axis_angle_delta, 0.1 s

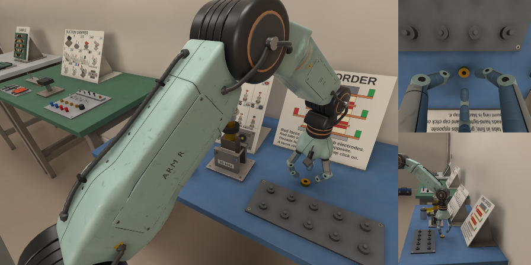R 521 -188 47, 0 0 -100, 50 87 0, 44, tips 0 -30 146, 26 15 146, -26 15 147. Base. Camera -42 -220 559, 66 50 -57, 55 -83 -8

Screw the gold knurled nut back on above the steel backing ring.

position: 0.0 -0.1 -1.6; rotation: -0.51 -0.83 -0.21 0.3; gripper: 4.5; thumb: 0.0 0.0 0.0; index: 0.0 0.0 0.0; middle: 0.0 0.0 0.0
base: 0.0 0.0 0.0
